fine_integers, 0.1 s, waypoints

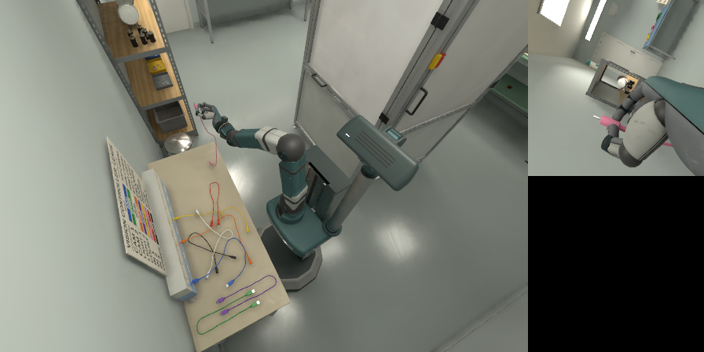R 233 -556 511, 75 -60 28, -59 -80 -13, 2, tips 18 34 107, 18 56 108, 7 45 63. Base. Camera 437 343 1283, -30 -45 -84, -84 54 1
23270,-55567,51141,15340,-6558,21428,150,1791,3405,10662,1849,5587,10829,658,4524,6274,0,0,0

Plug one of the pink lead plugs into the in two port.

24055,-50784,46450,17040,-7956,20906,86,1891,4505,10162,2049,4587,10229,657,4528,6266,89,0,0
